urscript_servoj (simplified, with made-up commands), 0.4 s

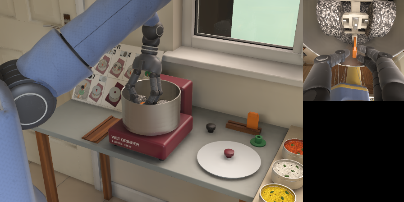R joints 8 125 -35 117 -59 39 -107, 370 -671 197, -20 28 -94, -82 -57 0, 20, tips 0 -22 177, 15 21 178, -15 21 178. Torso joints 596. Base. Camera -814 -158 867, 81 -38 -46, -43 -90 -2
servoj([0.1371, 2.1845, -0.6085, 2.0451, -1.0220, 0.6876, -1.8709])
rq_move(221)
set_thumb([0.000, -0.022, 0.177])
set_index([0.015, 0.021, 0.178])
set_middle([-0.015, 0.021, 0.178])
set_torso([0.596])
set_base([0.000, 0.000, 0.0000])

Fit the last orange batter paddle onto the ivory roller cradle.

servoj([0.2812, 2.2510, -0.7222, 1.9915, -1.0322, 0.7866, -1.7810])
rq_move(175)
set_thumb([0.000, -0.035, 0.177])
set_index([0.015, 0.034, 0.178])
set_middle([-0.015, 0.034, 0.178])
set_base([0.000, 0.000, -0.0001])
